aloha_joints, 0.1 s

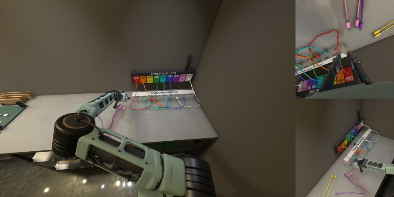R joints -75 71 -62 91 55 20 20, 658 272 143, 68 -17 -72, 26 97 1, 30. Torso joints 416. Base. Head -4 44. Camera 2 129 756, 72 -5 -69, -7 -100 0
[-1.308, 1.248, -1.085, 1.594, 0.962, 0.346, 0.350, 0.21, 0.416, 0.000, 0.000, 0.000, -0.069, 0.767]

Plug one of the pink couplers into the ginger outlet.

[-1.380, 1.391, -1.143, 1.507, 0.950, 0.424, 0.548, 0.21, 0.416, 0.000, 0.000, 0.000, -0.066, 0.769]
